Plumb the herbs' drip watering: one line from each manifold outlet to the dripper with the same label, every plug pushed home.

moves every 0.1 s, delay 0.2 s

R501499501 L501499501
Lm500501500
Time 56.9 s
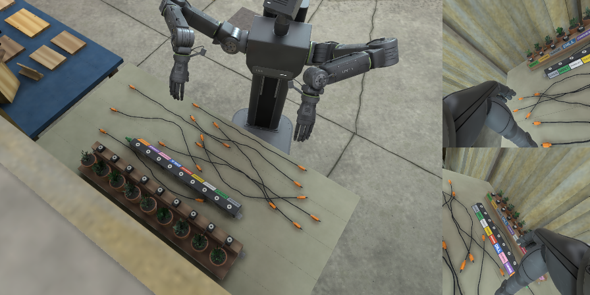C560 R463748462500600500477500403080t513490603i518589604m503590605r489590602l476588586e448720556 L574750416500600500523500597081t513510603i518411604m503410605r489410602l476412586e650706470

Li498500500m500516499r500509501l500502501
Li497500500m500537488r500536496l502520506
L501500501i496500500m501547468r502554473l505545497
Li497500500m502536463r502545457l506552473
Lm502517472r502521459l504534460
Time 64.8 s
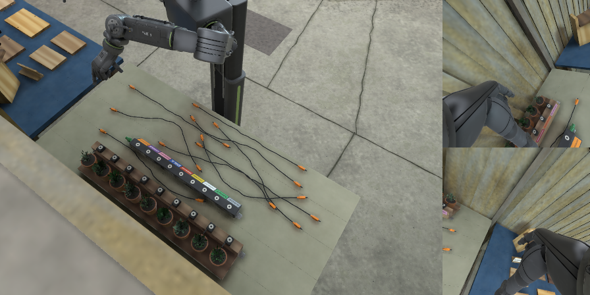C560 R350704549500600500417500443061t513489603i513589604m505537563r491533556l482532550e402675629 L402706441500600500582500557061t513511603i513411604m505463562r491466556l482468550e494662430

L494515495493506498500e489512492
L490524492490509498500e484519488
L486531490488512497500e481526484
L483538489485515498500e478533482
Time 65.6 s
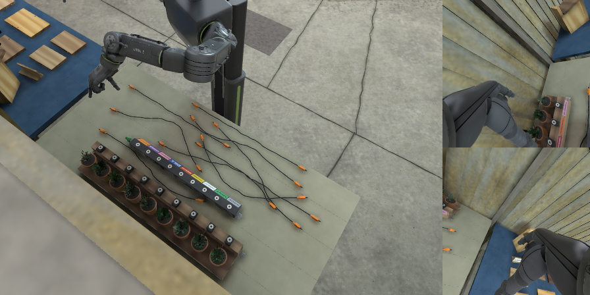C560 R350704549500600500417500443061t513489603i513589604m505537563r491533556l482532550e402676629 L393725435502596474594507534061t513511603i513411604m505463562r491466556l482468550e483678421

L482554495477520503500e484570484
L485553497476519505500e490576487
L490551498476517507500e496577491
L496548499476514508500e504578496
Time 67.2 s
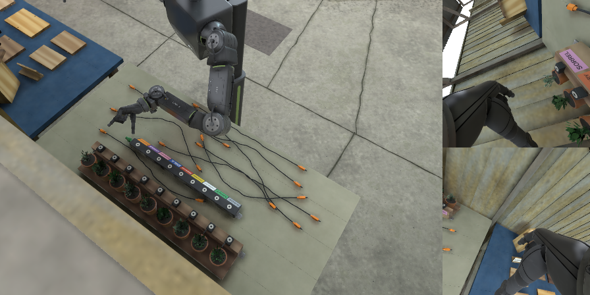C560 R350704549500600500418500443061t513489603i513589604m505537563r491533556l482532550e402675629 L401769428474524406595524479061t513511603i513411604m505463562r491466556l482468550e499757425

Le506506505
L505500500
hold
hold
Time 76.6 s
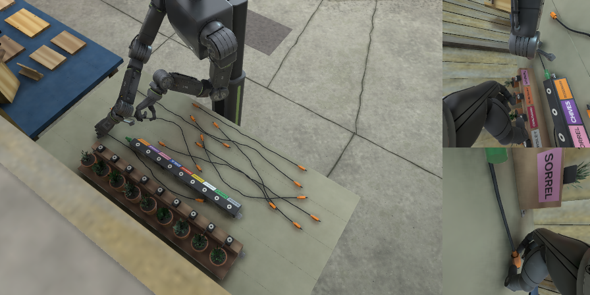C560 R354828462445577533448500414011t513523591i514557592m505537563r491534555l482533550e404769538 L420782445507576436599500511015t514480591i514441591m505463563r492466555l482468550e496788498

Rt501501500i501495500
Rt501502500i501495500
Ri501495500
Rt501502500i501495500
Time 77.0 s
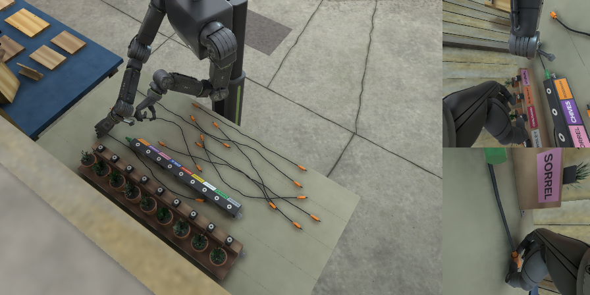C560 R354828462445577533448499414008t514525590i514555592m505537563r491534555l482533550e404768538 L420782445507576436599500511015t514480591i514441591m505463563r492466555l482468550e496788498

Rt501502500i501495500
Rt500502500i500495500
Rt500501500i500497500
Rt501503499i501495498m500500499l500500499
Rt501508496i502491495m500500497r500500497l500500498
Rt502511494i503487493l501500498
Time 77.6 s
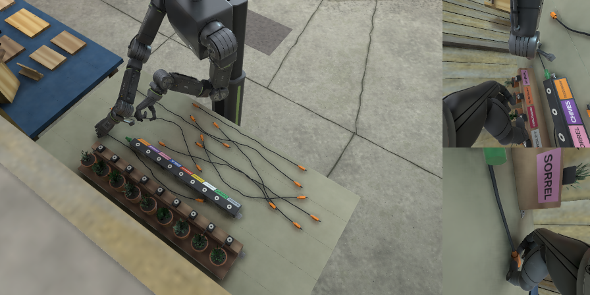C560 R354828462445577533448499414005t514527590i515552592m505537563r491534555l482533550e404768538 L420782445507576436599500511015t514480591i514441591m505463563r492466555l482468550e496788498

Rm500500497l501500498
Rt502511495m500500497r500500498l501501498e497497499
R501499502i498490496r500500498
R500494503t502512494m500500497r500500498l500500498
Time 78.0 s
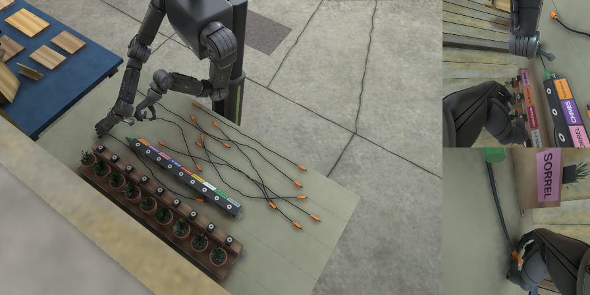C560 R354827463445577533448499414002t515528589i520549590m505537559r492534553l483533548e403768538 L420782445507576436599500511015t514480591i514441591m505463563r492466555l482468550e496788498

R498483504r500500498l500500498
R496471504t501508496i501493497m500500497r500500498
R493460506t500504498i501496499r500500498l500500498
R489452508i501495498m500500498r500501498
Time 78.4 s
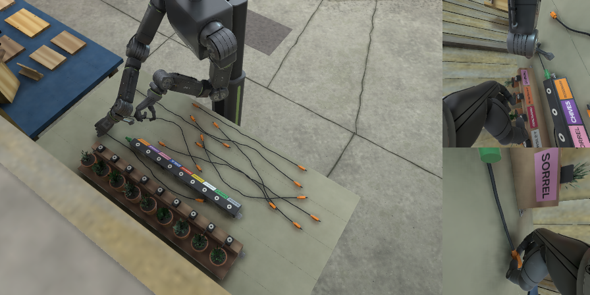C560 R353825463445577533448500414002t516529590i515549591m505537556r492534550l482533546e400768541 L420782445507577436599500511015t514480591i514441591m505463563r492466555l482468550e496788498

R485447510499498503500t500506497i501494497m500501498l500501498
R483446511497496505500t500508496i501493496
R482446512495495506500t500510495i501492496r500501499
R481447513494494507500t501511494i502491495l500501500
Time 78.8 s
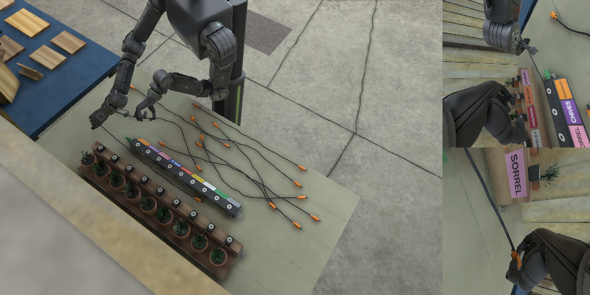C560 R349809465444576532449499414003t516528590i515549591m505537553r492535548l482534543e394766547 L420782445507576436599500511015t514480591i514441591m505463563r492466555l482468550e496788498

R480448514493493508500t501512494i502489495
R479449515493493509500l500501500
R478449515493493509500t501513493i502488494
R477450516493492509500
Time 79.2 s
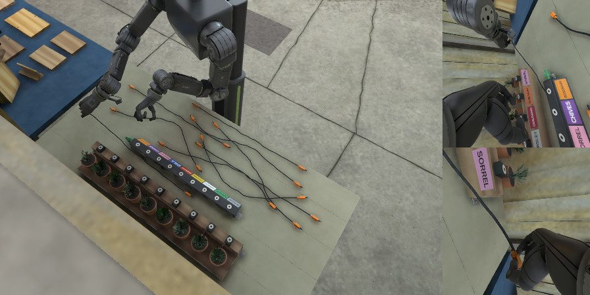C560 R342791469436573522457488411002t516529590i515549591m505538553r492536547l482535543e387763557 L420782445507576436599500511015t514480591i514441591m505463563r492466555l482468550e496788498

R477451516492492509500
R476451516492492510500
R475451516492492510500t502511494i498490494r500501499
R475451516492492510500t503513494i498488493
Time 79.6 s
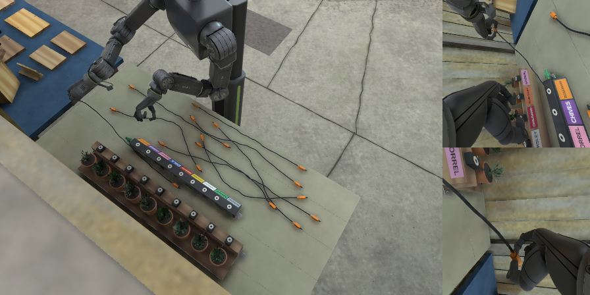C560 R334774474427568509467476409001t514529590i520548591m505538553r492536547l482535543e381758567 L420782445507576436599500511015t514480591i514441591m505463563r492466555l482468550e496788498

R474453517492492510500
R473453518492492509500e487479528
R472454519492492509500t503513493i502488493e488477528
R472454520492492509500t501509495i501492496
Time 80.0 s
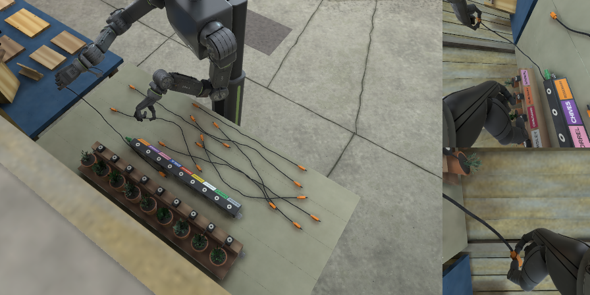C560 R325757479419559496479465409002t515529590i515549591m505538553r492537547l482535543e376752576 L420782445507576436599500511015t514480591i514441591m505463563r492466555l482468550e496788498

R471456520492492509500t501506497i501495498
R470457521493493508500
R468458522493493507500
R467461523494494507500t500506497
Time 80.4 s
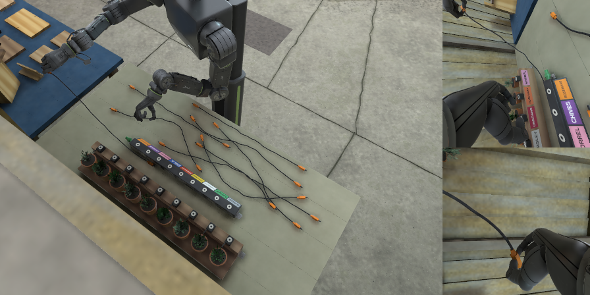C560 R314742485415549483492455411002t516528590i515549592m505538553r492537547l482535543e373745585 L420782445507576436599500511015t514480591i514441591m505463563r492466555l482468550e496788498

R469466522t500507497i501494497
R472471520t500508496i501493496
R476478518t500507497i501494497
R480483517t500506497i501495498
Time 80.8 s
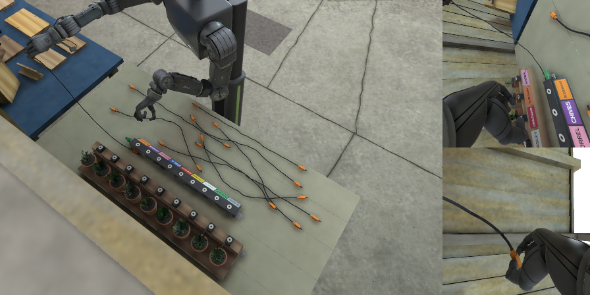C560 R303729493413542475500449414003t516528590i515549592m505538553r492537547l482535543e371736590 L420782445507576436599500511015t514480591i514441591m505463563r492466555l482468550e497788498

R492490520
R504495525
R515498535
R520499543
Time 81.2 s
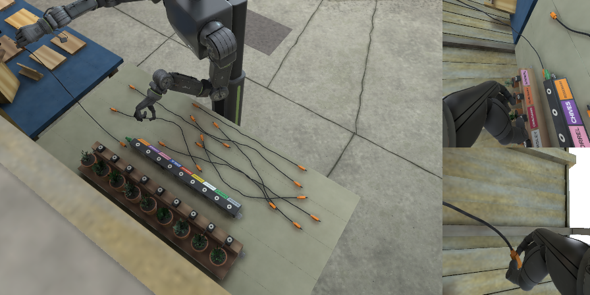C560 R297724499413542475501449414003t516528590i515549592m505538553r492537547l482535543e371732595 L420782445507576436599500511015t514480591i514441591m505463563r492466555l482468550e497788498

R523499548t500508497i501493497
R524500550t500509496i501492496
R525500550t501510495i502491495
R525500550t501511494i502490495
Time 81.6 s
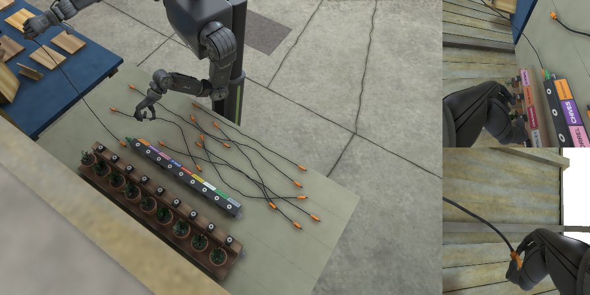C560 R303724514413542475501449414002t516528590i515549592m505538553r492537547l482535543e377730611 L420782445507576436599500511015t514480591i514441591m505463563r492466555l482468550e496788498

R525500549t501513493i502489494
R525500550i502488493
R525499549t501514492e536443541
R526499547e538437533
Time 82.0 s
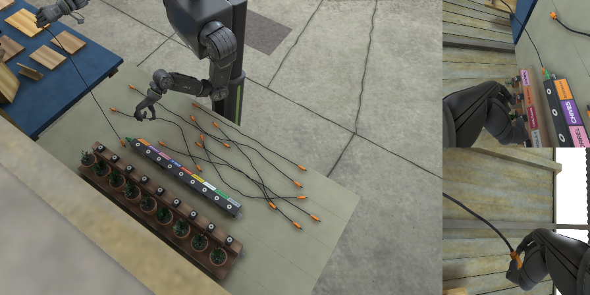C560 R311724531413542475500449414002t516529590i515549591m505538553r492537547l482535543e388721628 L420782445507576436599500511015t514480591i514441591m505463563r492466555l482468550e496788498

R526500547
R525500549
R522501548
R519501542
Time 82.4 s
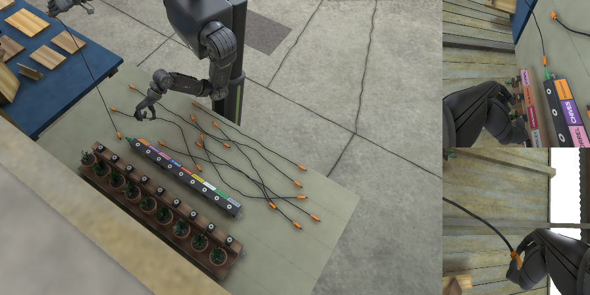C560 R319723547412541475501449414002t516529590i516549591m505538553r492537547l482535543e401703639 L420782445507576436599500511015t514480591i514441591m505463563r492466555l482468550e496789498

R516501534
R513501526 L499500499
R510503514501500499500 L491500495
R507506504502500498500t501511494i502489494 L479499492
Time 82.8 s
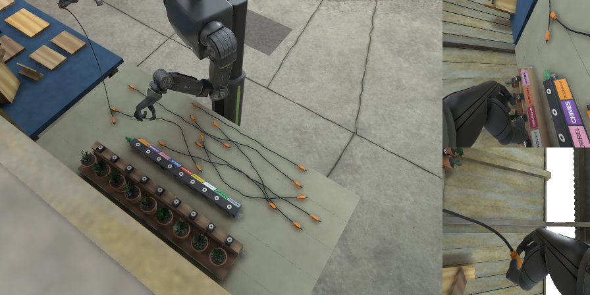C560 R325724561413541474501449414002t516529590i516549591m505538553r492537547l482535543e414704645 L420782445507576436599500511015t514480591i514441591m505463563r492466555l482468550e496789498

R504511496503500498500t500507497i501493497 L463500490e468496481
R504514492503500497500t500506497i501494497 L450502491e462495472
R504516490504500497500 L443505498e462493466
R505516489504500497500 L442508507e465491466
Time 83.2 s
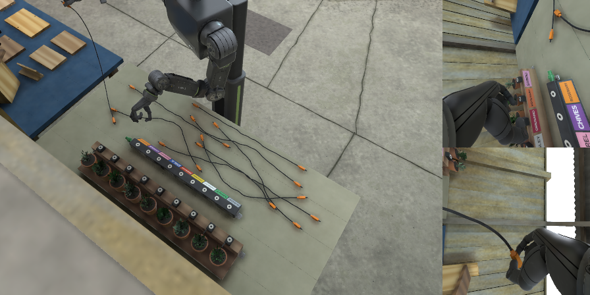C560 R327726563413543475500451413002t515529590i516549592m505538553r492537547l482535543e415703646 L411782443507576436599500511015t514480591i514441591m505463563r492466555l482468550e487788493

R506516489504500497500i500494498 L446511518e469489470
R506516490504500497500 L450514526e471488476
R506516490505500497500 L454516534e473488483
R506516490505500497500 L458519539501501501500e473488488
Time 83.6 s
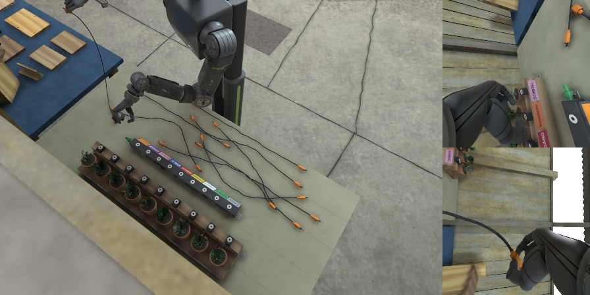C560 R328732559415548477498455411003t515528590i515549592m505538553r492537547l482535543e411699644 L392785446508576436599499511015t514480591i514441591m505463563r492466555l482468550e475784483

R505516490505500497500 L461521543e473487492
R506517490504500497500 L464523544e472485493
R506516490504500497500 L467527544e471483494
R506516490504500497500 L470531541e471481494
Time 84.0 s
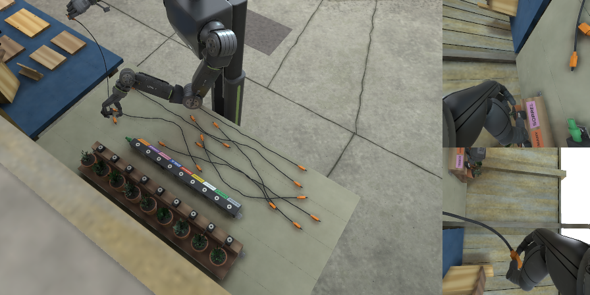C560 R329738556417552481497460408003t515528590i515549592m505538553r492537547l482535543e407696641 L377792459508576436599499511015t514480591i514441591m505463563r492466555l482468550e466780479

R505514491503500497500 L476534533e474482494
R504512493503500498500 L483534524e479484493
R504509495 L491529514e485488493
R504506496 L496522507e490491493
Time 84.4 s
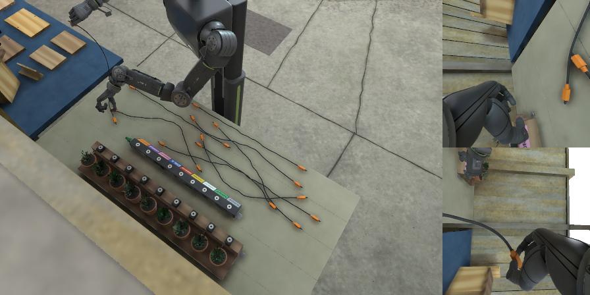C560 R330744553419556483495464407003t515528590i515549592m505538553r492537547l482535543e404696639 L366802472507576436599500511015t514480591i514441591m505463563r492466555l482468550e456774477

R503502497501500499500 L500513502e495494494
L501506501
hold
L501500500
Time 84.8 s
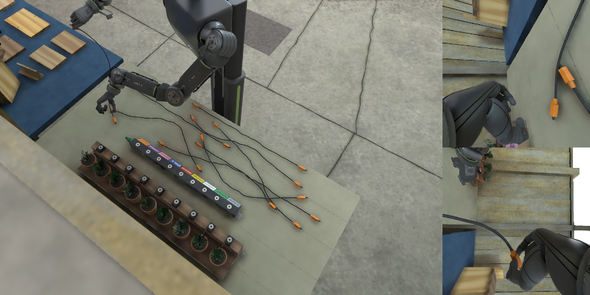C560 R331747552419557484495466406003t515528590i515549592m505538553r492537547l482535543e402696638 L364809474507576436599500511015t514480591i514441591m505463563r492466555l482468550e454771475

hold
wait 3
R502499498 L502499499
hold
hold
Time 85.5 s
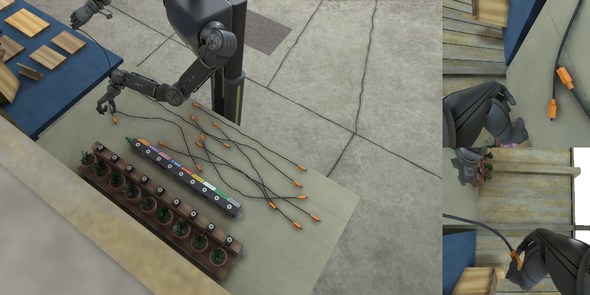C560 R331747552420557484494466406003t515528590i515549592m505538553r492537547l482535543e402696638 L364810474507577436599500511015t514480591i514441591m505463563r492466555l482468550e454771475

hold
R502499500t499506497i501493496
hold
hold
hold
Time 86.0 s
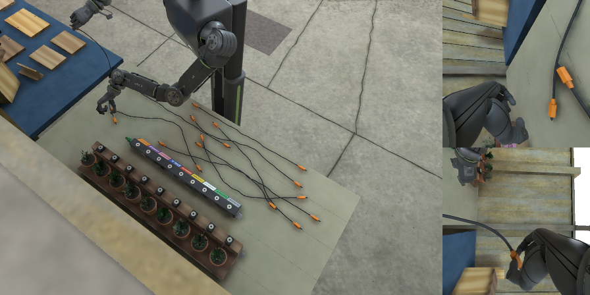C560 R331747552420557484494466406003t514528590i515549592m505538553r492537547l482535543e402696638 L364810474507577436599500511015t514480591i514441591m505463563r492466555l482468550e454771475

hold
L505511502500496500500e496498501
L509523504500491500500e492495504
L511528505499489500500e490493505
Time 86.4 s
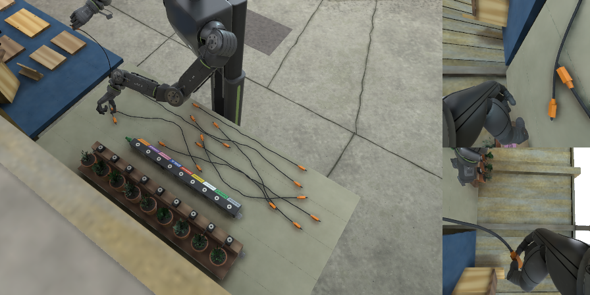C560 R331747552420557484494466406003t514528590i515549592m505538553r492537547l482535543e402696638 L364810474507577436599500511015t514480591i514441591m505463563r492466555l482468550e454771475

L510524504499490500500e490493506
L507515503500494500500e493495505
hold
hold
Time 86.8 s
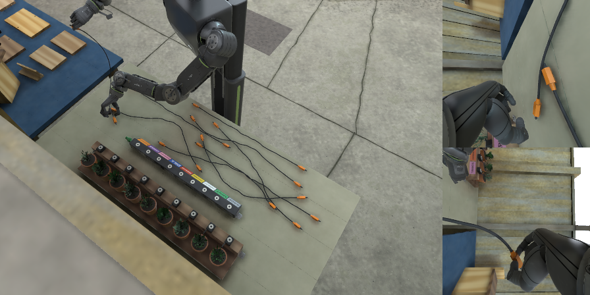C560 R331747552420557484494466406003t514528590i515549592m505538553r492537547l482535543e402697638 L367819476514576437598500522015t514480591i514441591m505463563r492466555l482468550e451769477

Rt501507497i501494497
hold
hold
L501504500
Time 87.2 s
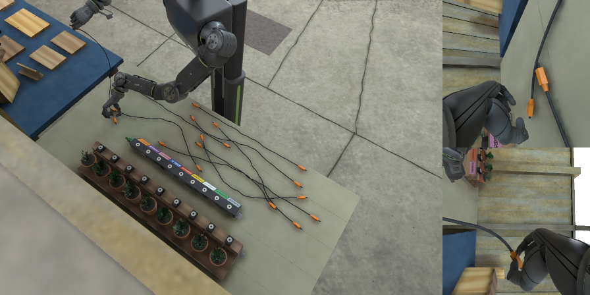C560 R331747552420557484494466406003t514528590i515549592m505538553r492537547l482535543e402696638 L368820476515576437597500523015t514480591i514441591m505463563r492466555l482468550e451769477

L501508500e496497502
L501513500e495496503
L501514500500500501500e494495503
L501514500e494495505
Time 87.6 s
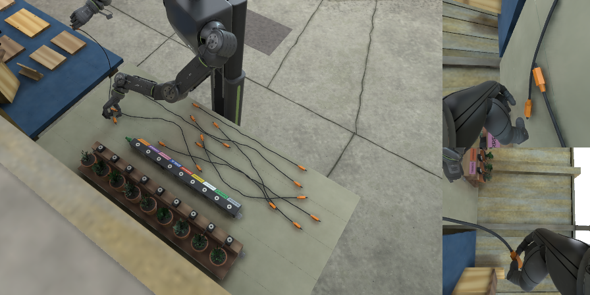C560 R331747552420557484494466406003t514528590i515549592m505538553r492537547l482535543e402697638 L368822476515576437597500523015t514480591i514441591m505463563r492466555l482468550e450769477

L501512500e494496505
L501510500e494496504
L501507500e495496502
hold
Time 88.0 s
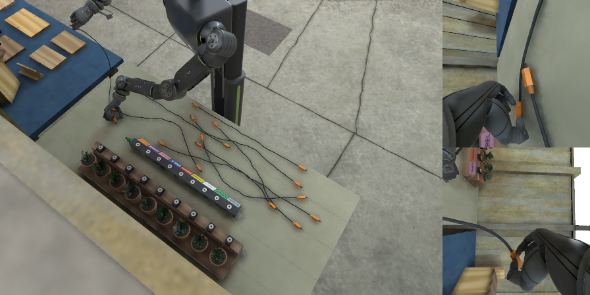C560 R331747552420557484494466406003t514528590i515549592m505538553r492537547l482535543e402696638 L368827476515576437597500523015t514480591i514441591m505463563r492466555l482468550e449767478

hold
Lt501500500
Lt501497500i500503500
Lt501495500i500505500
L502501499
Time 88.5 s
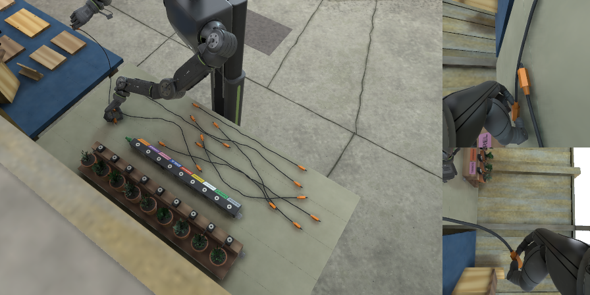C560 R331747552420557484495466406003t514528590i515549592m505538553r492537547l482535543e402697638 L368828476515577437597500523015t513480590i514441591m505463563r492466555l482468550e448767478

Lt501497500i500505500
Li501505500
Lt501499500
Lt501498500i501505500
Lt501497500
Rt502507497 Li501505500
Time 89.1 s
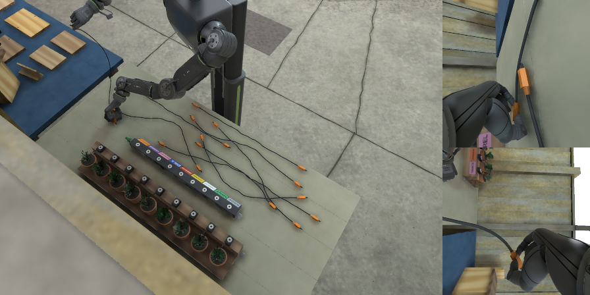C560 R331747552420557484495466406003t514528590i515549592m505538553r492537547l482535543e402697638 L367828476514577437597501523007t514475590i515446591m505463563r492466555l482468550e448767478

Lt500499500
Lt501498498i501504498m500500499l500500499
Lt501492496i501508496m500500497r500500498l500500498
Lt502488494i502512494e497497500
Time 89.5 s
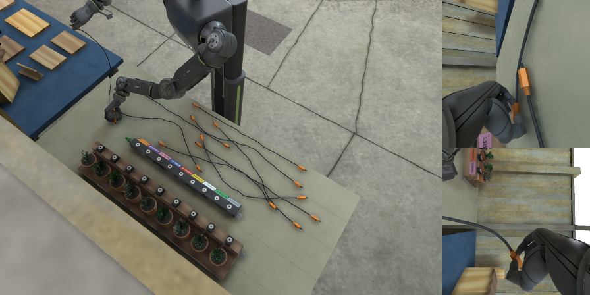C560 R331747552420557484494466406003t515528590i515549592m505538553r492537547l482535543e402697638 L367827476514577437597501523005t514474590i515448591m505463563r492466555l482468550e448767478

Li502510495m500500497r500500497l501500498
L502500500t502488495i502511495m500500497l501500498
R499503500 L502496500r500500498
R497509501499500500500 L502490501m500500497r500500498l500500498
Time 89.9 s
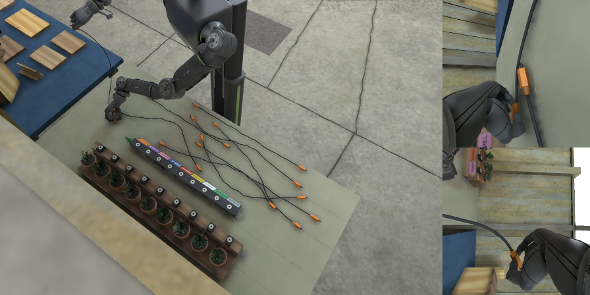C560 R331747552420557484495466406003t515528590i515549592m505538553r492537547l482535543e402696638 L367828476515577437597501523002t514472589i516450590m505463559r492466553l483467548e448766478

R494515502498501499500 L501483501t502490496i502509496r500500498l500500498e497496491
R492518503495502498500 L501478502t501494497i501505498m500500497r500500498e497495489
R491518503491505494500 L501477503t501496498i501504499r500500498l500499498e503502496
R491517503487508491500 L502478502m500500498r500500498e512514508
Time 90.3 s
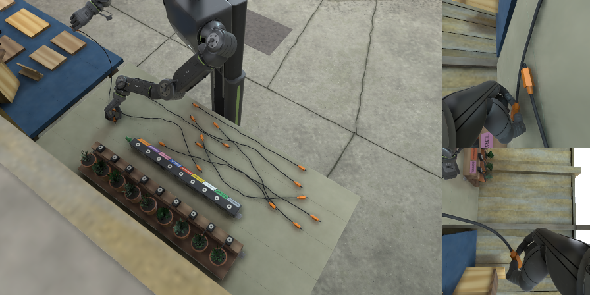C560 R329750552420558483494465407003t515528590i515549592m505538553r492537547l482535543e401701638 L368824477515577437597500523002t515472590i516451591m505463556r492467551l482467546e447765475

R492516504484510489500 L503480501t500494497i500505498m500499498r500499498e518520518
R493515503483511489500 L505481498500499501500t500493497i500506497l500499499e519520521
R493514504483511489500 L506482496502497504500t501491496i501508496e517517516
R493514503483511489500 L506482495505494507500t501490495i502509495r500499499l500499499e516514511
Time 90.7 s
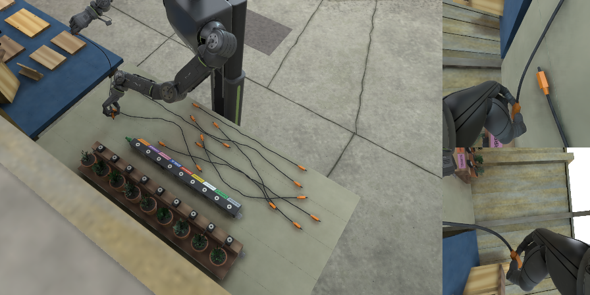C560 R326757553425563481482452414003t515528590i515549592m505538553r492537547l482535543e399706638 L368817478515577438597500523003t515472590i515450591m505463553r492466548l482466544e452771478

R493514503483510488500 L506483495508492511500t502489494i502510495e515512505
R494514502482510488500 L506483495510490514500t502488493i502511494e515511502
R494513503483510488500 L507484495512490516500r499499499
R494513503483511489500 L508484495512489516500t501489495i502510496
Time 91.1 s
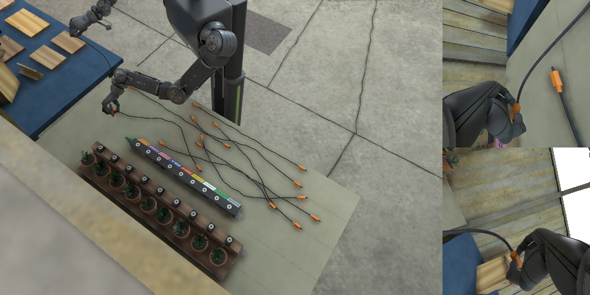C560 R323762554431568476464440429003t515528590i515549592m505538553r492537547l482535543e397710637 L369812477512582444595507530003t515472590i516451591m505462553r492465547l482465543e458775480

R494513503483511489500 L508484494512489516500t501487494i502511495
R494513503483511489500 L508486494512489516500t500491497i501507497r500499500e514507494
R494512503484510489500 L508487494513489517500t500494498i499505498e514506491
R494511503484510489500 L508487494513489517500e513505490
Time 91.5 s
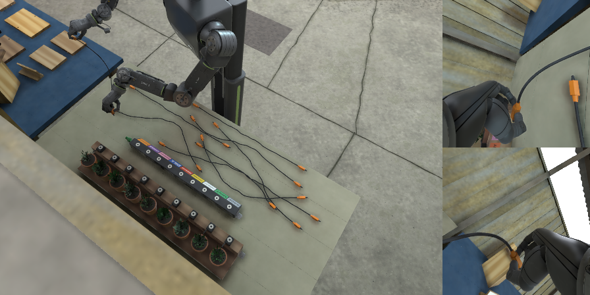C560 R321767555437572470448433448003t515528590i515549592m505538553r492537547l482535543e395714635 L371806475501591458588519543002t515472590i517451591m505462553r491464547l482465543e464779479

R495511502484509489500 L509487494513489517500t501494497e513505489
R495511503484509490500 L510488494512489516500e513505490
R495511503485509490500 L510488494513489516500e514506493
R495511503485510490500 L510489493513489516500
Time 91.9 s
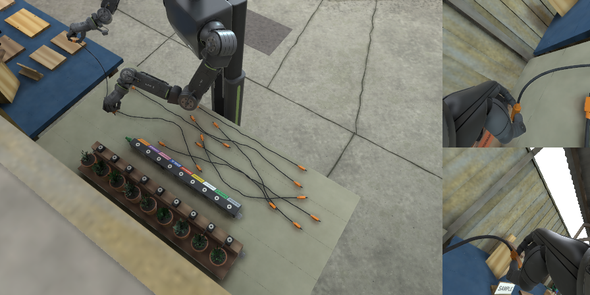C560 R318771556443573463434432467003t515528590i515549592m505538553r492537547l482535543e393717634 L373802474487595472577528558003t514472591i515451591m505462553r491464547l482465543e469781475

R495511503485510490500 L509489493513489517500
R495512503485509490500 L510490493512489516500
R495512503485509490500 L510490493512489516500
R495512503485509490500 L511490493513489516500
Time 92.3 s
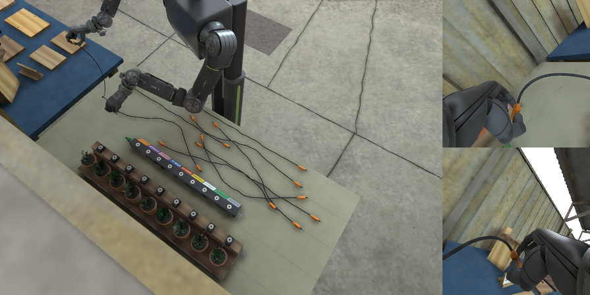C560 R316775557447572455424437488003t515528590i515549592m505538553r492537547l482535543e392720632 L375799472472595484563531572003t514472591i515451591m505462553r491464547l482465543e475783475

R495512502485509490500 L511490493513489517500
R495512503485509490500 L511491493513489517500
R495512503486509490500 L511491492512489517500e517505506
R494513503486509490500 L512492492512489516500
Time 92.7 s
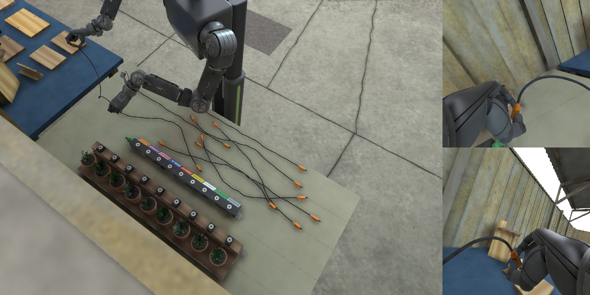C560 R314780557451570448416446507003t515528590i515549592m505538553r492537547l482535543e391723631 L378795470456589493547529583003t514472591i515451591m505462553r491464547l482465543e481786478

R494514503485509490500 L512491491512489516500
R494514503485509490500 L513491491513489516500
R495513503487508491500 L512492492512490515500
R496511502489507492500 L511493493510491513500e512502501
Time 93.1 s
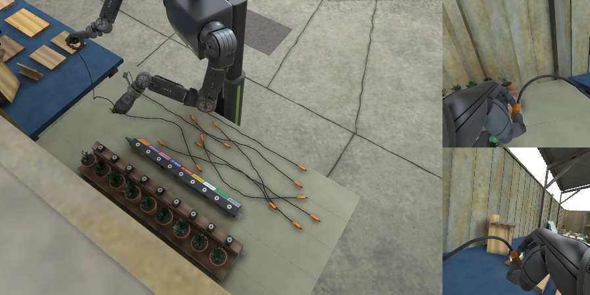C560 R312785558453565441412459524003t515528590i515549592m505538553r492537547l482535543e390726629 L381792467440580499530524592003t514472591i515451591m505462553r491464547l482465543e487788481

R497508502492506494500 L509494494507493510500e509501497
R498506501494504496500 L506496496505495507500
R499503501
L502499499
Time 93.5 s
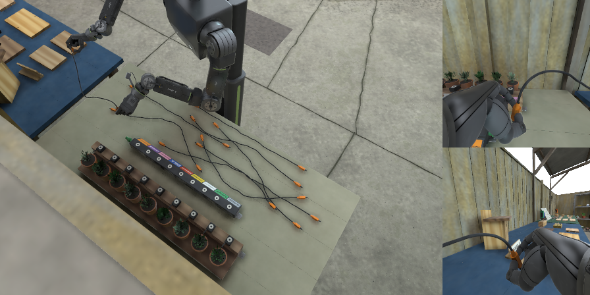C560 R310788559454562436411471536003t515528590i515549592m505538553r492537547l482535543e389729628 L384790465429570501518516597003t514472591i515451591m505462553r491464547l482465543e491788481

L502499500
hold
hold
hold
